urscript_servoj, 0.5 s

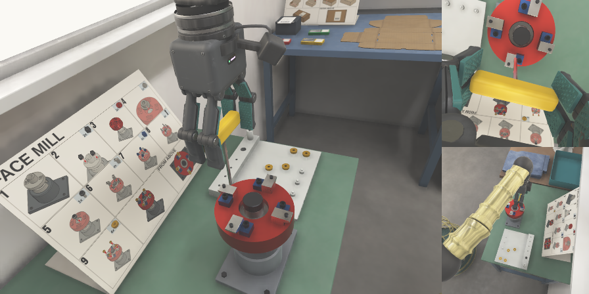R joints 114 12 77 80 -66 -88 -101, 779 126 285, 1 0 -100, 24 97 0, 82. Torso joints 569. Base. Camera 658 434 522, 30 -73 -61, -95 -28 -14
servoj([1.9978, 0.2069, 1.3493, 1.3967, -1.1449, -1.5276, -1.7678])
rq_move(67)
set_torso([0.569])
set_base([0.000, 0.000, 0.0000])

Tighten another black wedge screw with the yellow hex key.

servoj([1.9438, 0.2004, 1.4015, 1.3778, -1.1986, -1.5567, -2.3086])
rq_move(90)
set_torso([0.570])
set_base([0.000, 0.000, 0.0004])
